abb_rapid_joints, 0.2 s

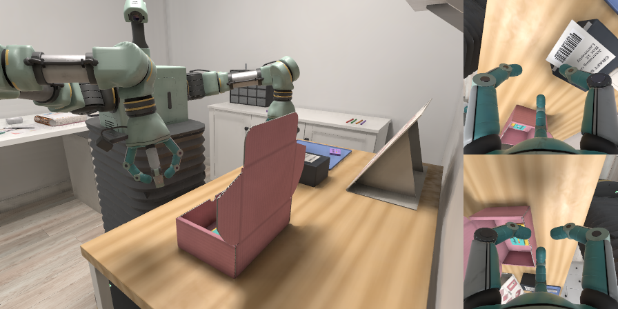R joints 111 53 -101 116 -110 98 61, 463 -237 143, 13 9 -99, -87 48 -7, 35, tips 0 -25 133, 22 13 133, -22 13 133. L joints 102 48 -93 111 -118 113 89, 460 237 122, 0 -1 -100, 43 90 0, 69, tips 0 42 147, 37 -21 146, -37 -21 146. Torso joints 262. Base. Camera 941 -528 396, -64 70 -33, 74 68 1
T_ROB_R: MoveAbsJ [111.4,52.6,-101.2,115.8,-110.2,98.0,60.7], vmax, fine, tool0;
T_ROB_R: g_MoveTo 34.5;
T_ROB_R: Set_thumb [0.0,-25.3,132.8];
T_ROB_R: Set_index [21.8,12.8,132.6];
T_ROB_R: Set_middle [-21.8,12.8,132.6];
T_ROB_L: MoveAbsJ [102.0,48.5,-92.9,110.5,-117.6,113.0,89.3], vmax, fine, tool0;
T_ROB_L: g_MoveTo 68.9;
T_ROB_L: Set_thumb [0.0,42.4,146.8];
T_ROB_L: Set_index [36.5,-21.4,146.1];
T_ROB_L: Set_middle [-36.9,-21.1,146.4];
Set_torso [262.1];
Set_base [0.0,0.0,0.0];

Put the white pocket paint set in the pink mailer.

T_ROB_R: MoveAbsJ [111.4,52.6,-101.2,115.6,-110.2,98.0,60.6], vmax, fine, tool0;
T_ROB_R: g_MoveTo 34.2;
T_ROB_R: Set_thumb [0.0,-25.8,132.7];
T_ROB_R: Set_index [22.5,12.6,132.7];
T_ROB_R: Set_middle [-22.2,13.2,132.2];
T_ROB_L: MoveAbsJ [102.8,51.4,-93.9,111.6,-117.4,112.8,83.4], vmax, fine, tool0;
T_ROB_L: g_MoveTo 69.3;
T_ROB_L: Set_thumb [0.0,42.7,146.8];
T_ROB_L: Set_index [36.8,-21.7,146.2];
T_ROB_L: Set_middle [-37.3,-21.2,146.4];
